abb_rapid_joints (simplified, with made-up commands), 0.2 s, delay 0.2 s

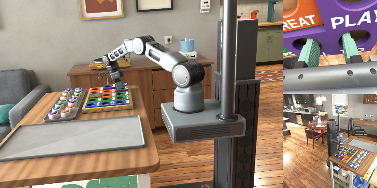R joints 53 61 52 -13 76 132, 384 -493 848, -26 -2 -97, -1 -100 3, 44. Torso joints 440. Base. Camera 367 1187 1291, -7 -95 -29, -99 9 -7
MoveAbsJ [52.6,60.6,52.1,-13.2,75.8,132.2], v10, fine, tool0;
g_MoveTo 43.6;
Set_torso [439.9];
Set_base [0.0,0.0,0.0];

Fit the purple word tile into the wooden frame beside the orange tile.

MoveAbsJ [52.1,60.5,52.8,-13.2,75.3,132.8], v20, fine, tool0;
g_MoveTo 33.9;
